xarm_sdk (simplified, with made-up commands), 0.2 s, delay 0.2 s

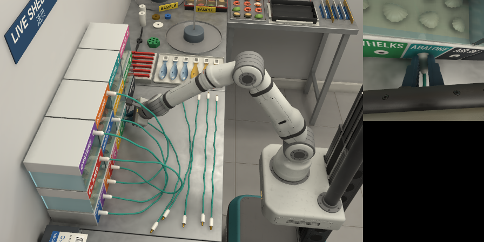R 746 -103 42, 65 -30 -70, 2 -91 40, 13. Base. Camera 423 950 1181, 6 -68 -73, -99 -10 1
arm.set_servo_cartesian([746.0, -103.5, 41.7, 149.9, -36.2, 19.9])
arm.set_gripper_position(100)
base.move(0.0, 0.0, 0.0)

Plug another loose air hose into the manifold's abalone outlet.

arm.set_servo_cartesian([747.2, -103.4, 42.5, 150.0, -35.7, 19.8])
arm.set_gripper_position(185)
